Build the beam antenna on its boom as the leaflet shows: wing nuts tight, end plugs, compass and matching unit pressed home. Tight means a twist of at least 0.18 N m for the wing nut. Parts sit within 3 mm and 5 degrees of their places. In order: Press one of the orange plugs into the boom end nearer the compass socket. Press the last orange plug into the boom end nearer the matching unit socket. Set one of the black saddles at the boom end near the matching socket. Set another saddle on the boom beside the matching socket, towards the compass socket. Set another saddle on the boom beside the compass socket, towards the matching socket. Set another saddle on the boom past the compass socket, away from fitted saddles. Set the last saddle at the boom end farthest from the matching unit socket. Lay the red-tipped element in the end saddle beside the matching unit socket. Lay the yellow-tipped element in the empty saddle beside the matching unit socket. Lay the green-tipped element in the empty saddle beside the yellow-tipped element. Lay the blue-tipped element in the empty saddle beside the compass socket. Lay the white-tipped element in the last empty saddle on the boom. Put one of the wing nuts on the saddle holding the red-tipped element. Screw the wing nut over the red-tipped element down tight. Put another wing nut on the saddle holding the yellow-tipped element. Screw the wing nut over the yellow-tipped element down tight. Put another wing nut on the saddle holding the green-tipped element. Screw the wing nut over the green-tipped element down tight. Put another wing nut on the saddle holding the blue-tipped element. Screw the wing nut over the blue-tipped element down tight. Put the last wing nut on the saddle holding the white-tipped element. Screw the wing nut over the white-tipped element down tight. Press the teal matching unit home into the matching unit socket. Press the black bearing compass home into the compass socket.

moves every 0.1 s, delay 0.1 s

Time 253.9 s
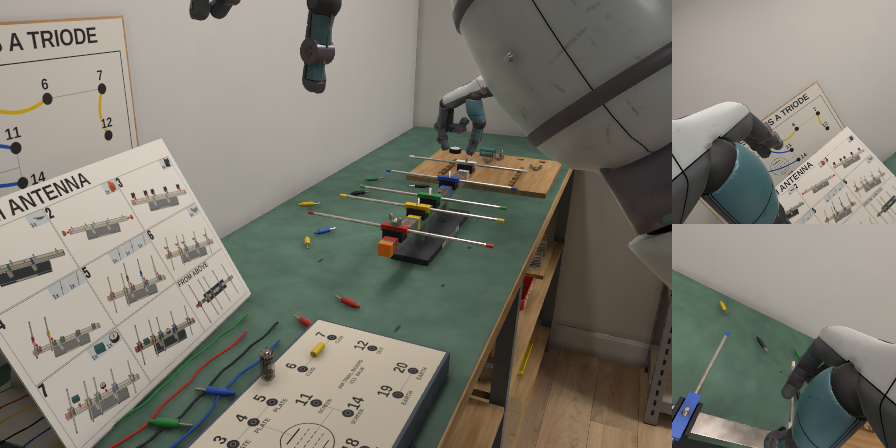C522 R571587594499600501422499563026t522526653i522590655m509554592e695514624 L483513400466591525573542446119t521514652i530370654m506370654e583557328

R523500552500502501500
R523500552500502500500
R523501552500502500500
R524501551
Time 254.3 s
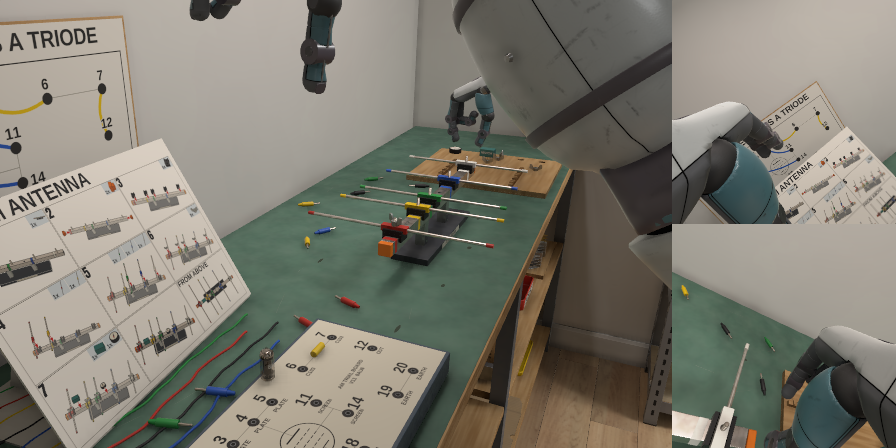C522 R580587616498600501424498565026t522526653i522590655m509554592e712511624 L484513400466591525573542446119t521514652i530370654m506370654e583557328

R524501551500502501500
R524501552
R523505551501502500500
R523509550
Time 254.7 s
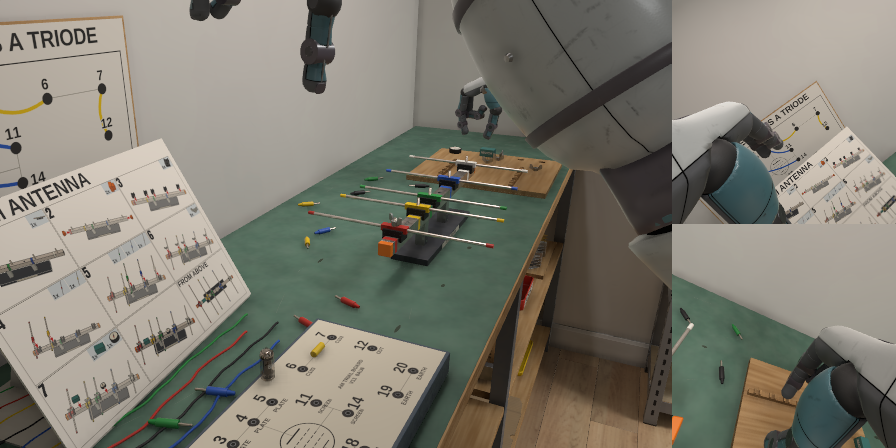C522 R590588637498600501425498566026t522526653i522590655m509554592e724508622 L484513400466591525573542446119t521514652i530370654m506370654e583557328

R522516548500502500500
R522520549500502501500e509496498
R521523548
R521522547501501501500
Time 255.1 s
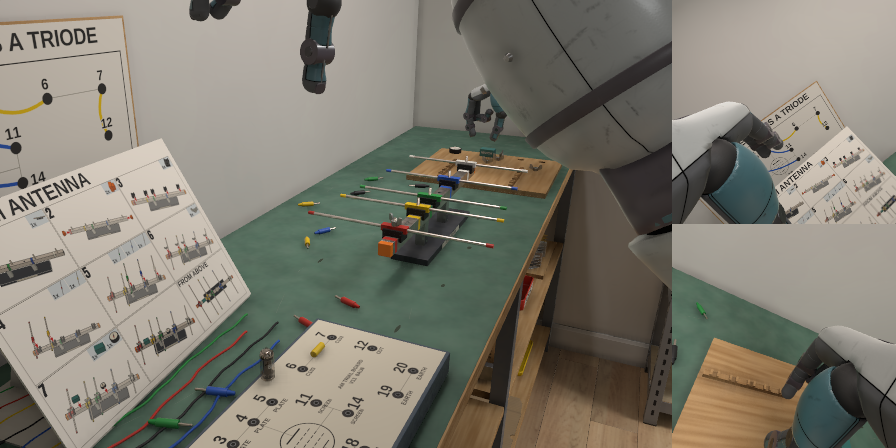C522 R600595657498600501427498568026t522526653i522590655m509554592e730507621 L483513400466591525573542446119t521514652i530370654m506370654e583557328

R521523545501502500500
R520522543501502500500
R515516533
R510511522501501501500
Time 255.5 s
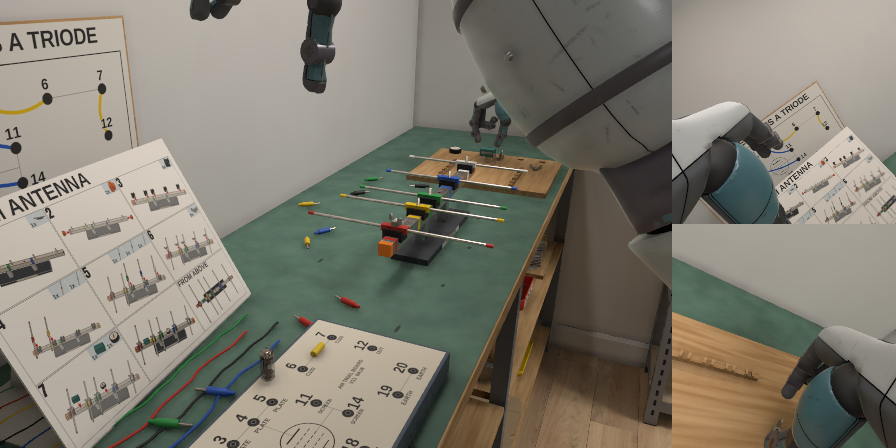C522 R608604676498600502428497569026t522526653i522590655m509554592e731508620 L484513400466591525573542446119t521514652i530370654m506370654e583557328

R504504510
hold
hold
hold
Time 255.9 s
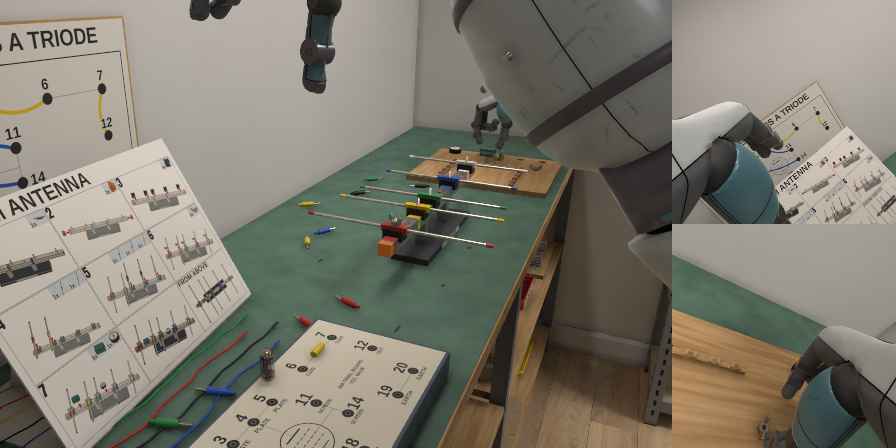C522 R610606680497600503428496570026t522526653i522590655m509554592e730509620 L484513400466591525573542446119t521514652i530370654m506370654e583557328

R500505500
R500510500
R500516500
R500519500
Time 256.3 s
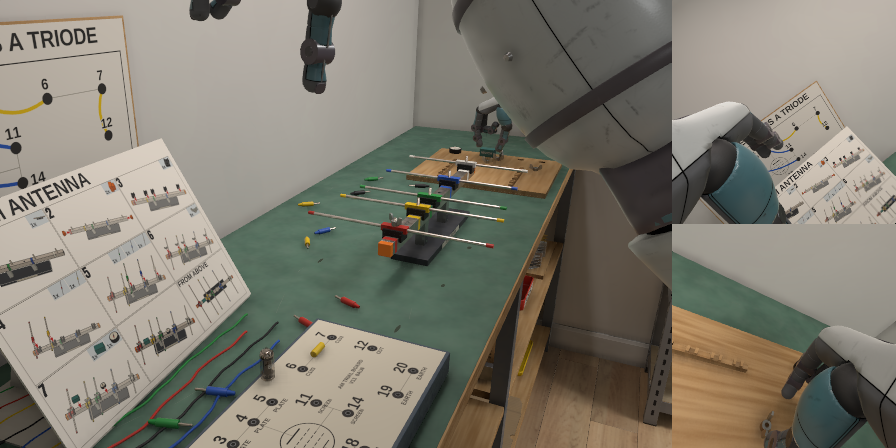C522 R610608680497600503428496570026t522526653i522590655m509554592e730509620 L484513400466591525573542446119t521514652i530370654m506370654e583557328

R501520500
R501517500
R500512500
R500508500
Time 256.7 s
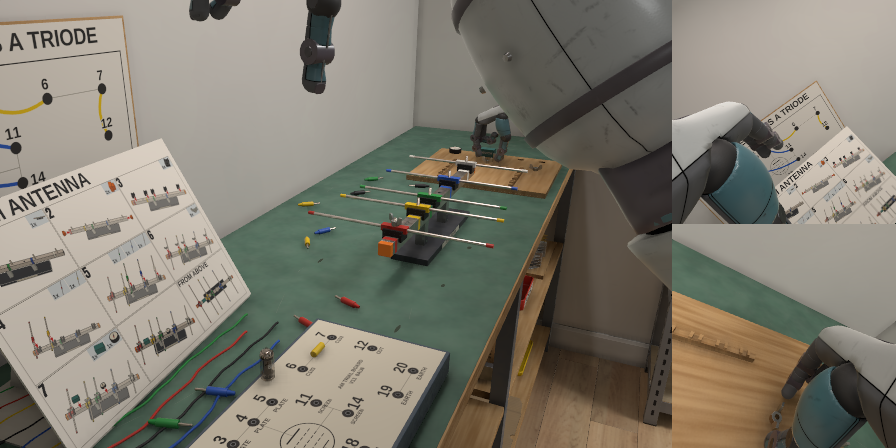C522 R610616680497600503428496570026t522526653i522590655m509554592e728512621 L483513400466591525573542446119t521514652i530370654m506370654e583557328

R500505500
hold
hold
Rt500503500i500496500
Rt500504500i500495500
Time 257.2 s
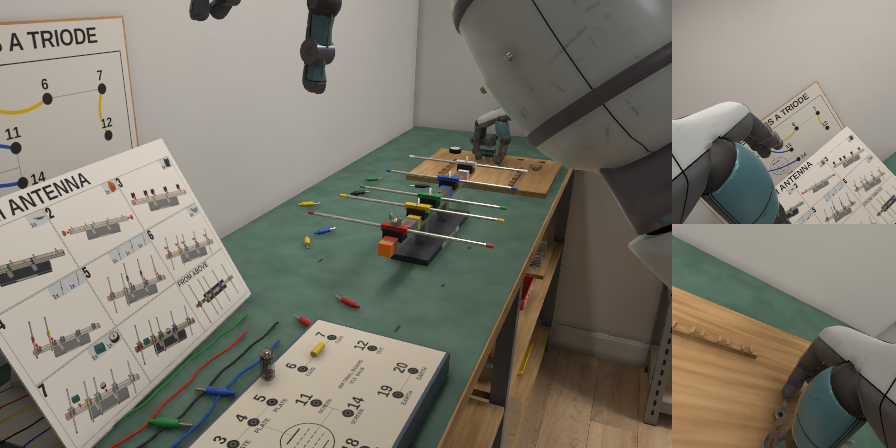C522 R610617680497600503428496570026t521526653i522590655m509554592e727512621 L484513400466591525573542446119t521514652i530370654m506370654e583557328

Ri500495500
Rt500505500i501495500
Rt500505500i501495500
Rt500505500i501495500
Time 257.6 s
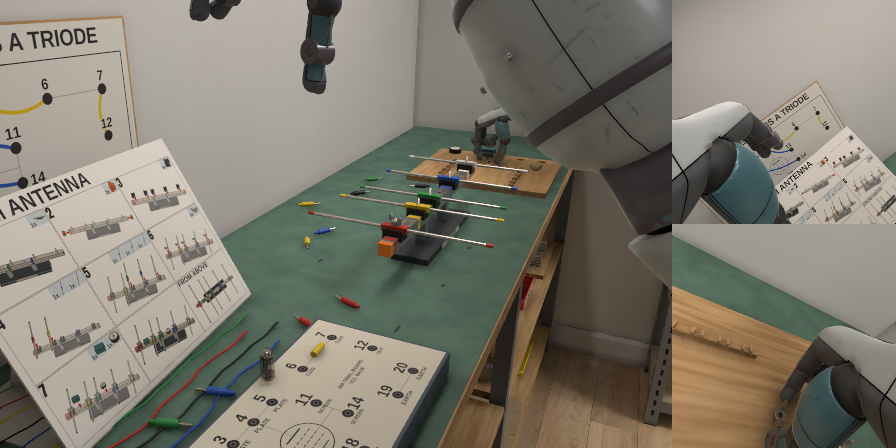C522 R610617680497600503428496570019t521530653i523584655m509554592e727512621 L484513400466591525573542446119t521514652i530370654m506370654e583557328

Rt500501500i500499500
Rt500505499i500496499m500500499
Rt501509498i501491498m500500496
Rt501512497i502488497
R500498500m500500496
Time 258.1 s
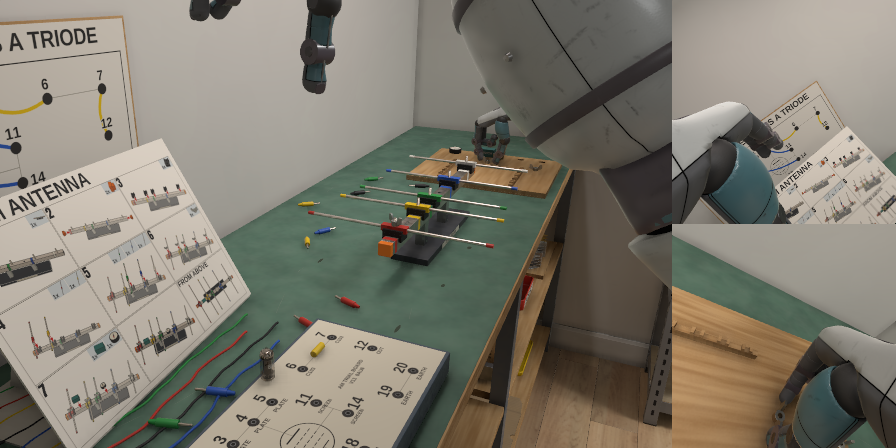C522 R610617680497600503428496570016t522532653i523582655m509555590e727512621 L484513400466591525573542446119t521514652i530370654m506370654e583557328

R500494500t501513497i502488497m500500496
R499486499500500500500m500500496
R498479496500499500500i501488497m500500496
R496474489500495500500m500500496
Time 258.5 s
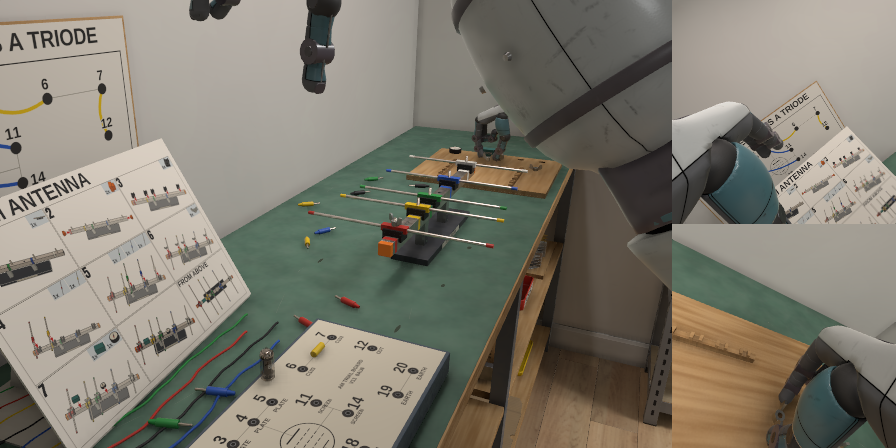C522 R610614679497600503428496570015t521532653i524581655m509555585e728512621 L483513401466591525573542446119t521514652i530370654m506370654e583557328

R492472480500490500500
R487471471500485500500m500500496
R483471464499482500500
R482471461499480499500
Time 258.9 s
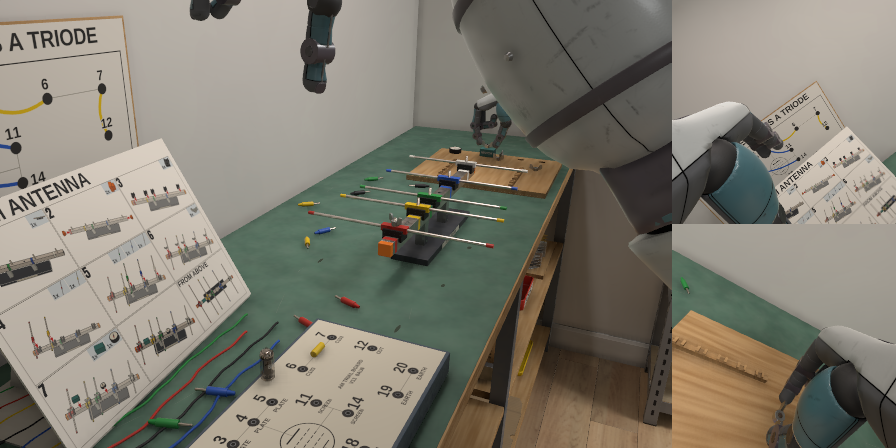C522 R606602670496600503418495557015t521532653i523581655m509555581e732509620 L484513400466591525573542446119t521514652i530370654m506370654e583557328

R482472460499480500500m500501498
R481471460499480500500
R482472460499480500500e498494501
R481475459499479500500e494494502
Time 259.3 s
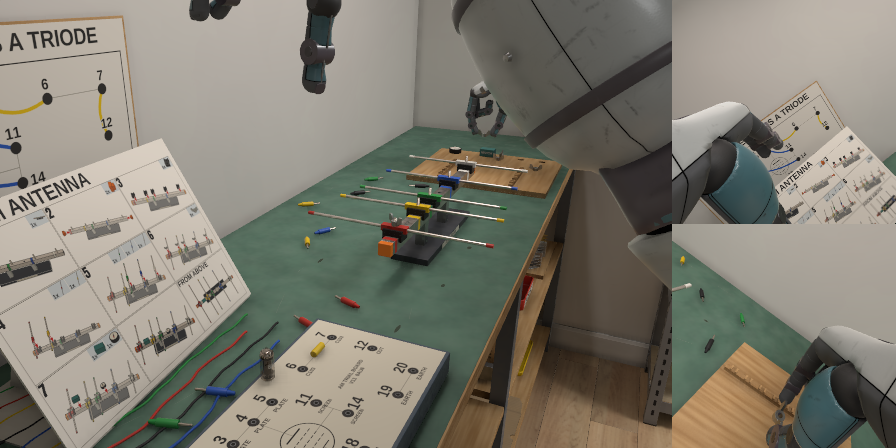C522 R598590654496600502406496532016t521532653i523581655m509556578e733507620 L484513400466591525573542446119t521514652i530370654m506370654e583557328

R480480457499479500500
R479488455499480499500
R478494454499480500500
R478499453499480500500
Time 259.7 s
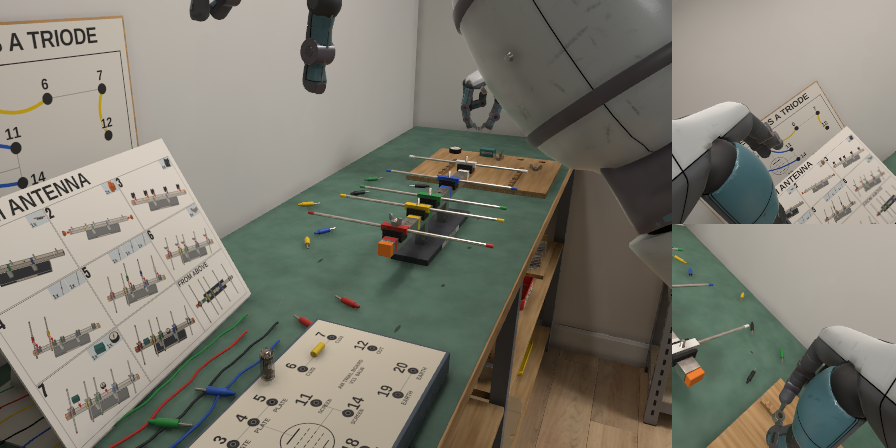C522 R590583636496600501400496504016t521532653i523581655m509556578e730506621 L484513400466591525573542446119t521514652i530370654m506370654e583557328

R478501452499480500500
R478501452499479500500
R478500452499479500500e472503505
R478500452499480500500e469502505
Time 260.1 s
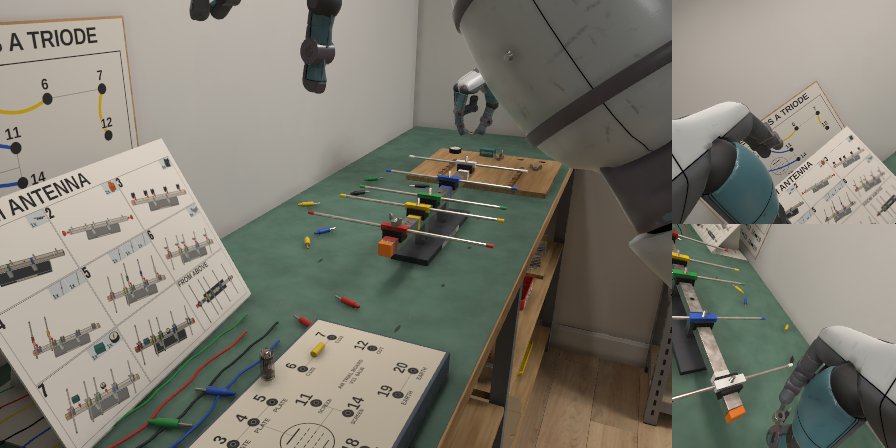C522 R581583616496600500403496475016t521532653i523581655m509556578e721508623 L484513400466591525573542446119t521514652i530370654m506370654e583557328

R478499452499480500500
R479501452499480499500
R478499453500480500500
R478500453500480500500
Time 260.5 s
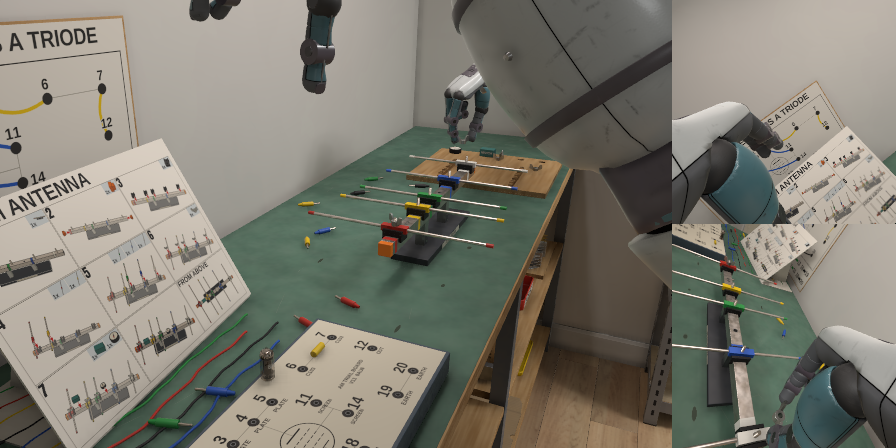C522 R572582596497600498414496449016t521532653i523581655m509556578e708510624 L483513400466591525573542446119t521514652i530370654m506370654e583557328

R479501453499480500500e459506500
R479501453499481500500e457505498
R478500453500481500500e455506496
R478499453500480500500e453507494
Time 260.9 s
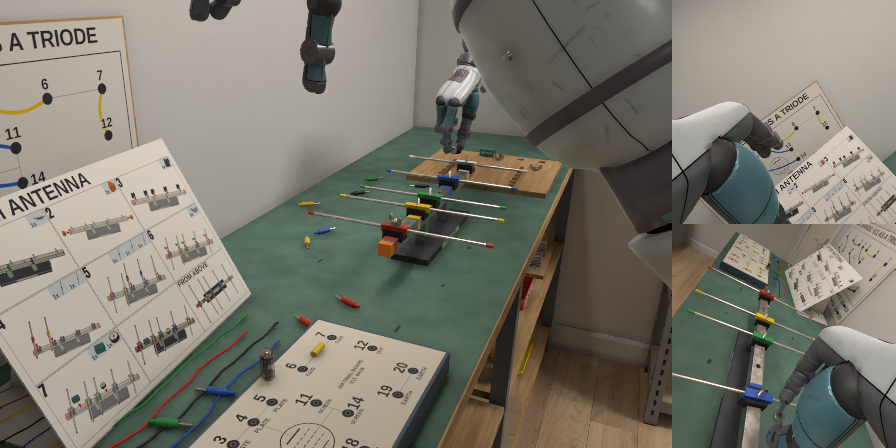C522 R563583576497600497432496427016t521532653i523581655m509556578e691512624 L483513400466591525573542446119t521514652i530370654m506370654e583557328

R478501452500480500500e451508492
R478501453500480500500e450508490
R478501452499480500500e449508487
R479502452499480500500e449509484
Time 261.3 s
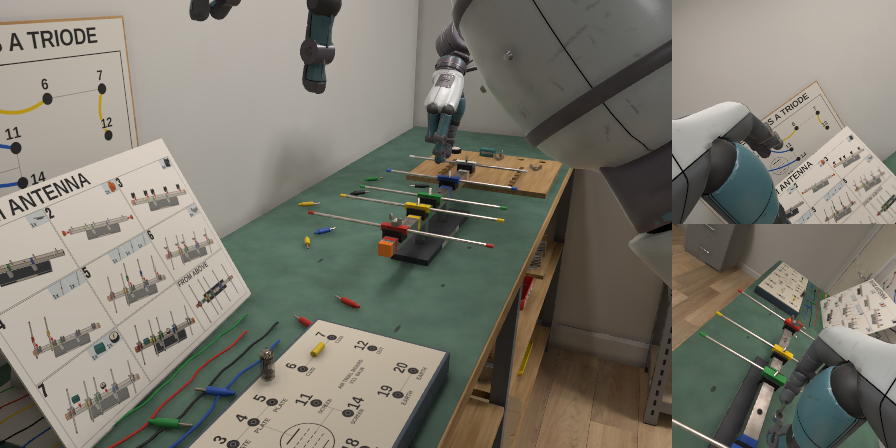C522 R554583557498600497456496410016t521532653i523581655m509556578e672515621 L483513400466591525573542446119t521514652i530370654m506370654e583557328

R478503453500481500500e448508481
R479504453500481500500e447509478
R479504453500480500500e447508475
R480505456500481500500e451507473
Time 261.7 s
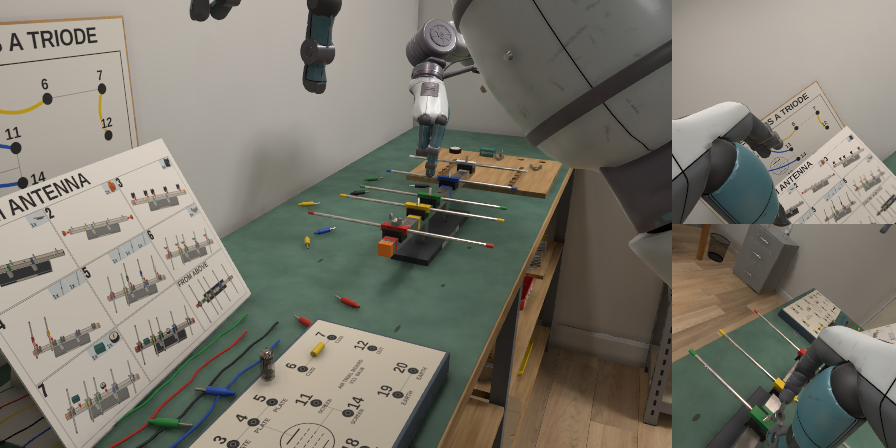C522 R545584537499600496483496402016t521532653i523581655m509556578e650519614 L483513400466591525573542446119t521514652i530370654m506370654e583557328

R482507461500484500500e457507474
R487508471500489500500
R493509484500494500500
R497505494500497500500
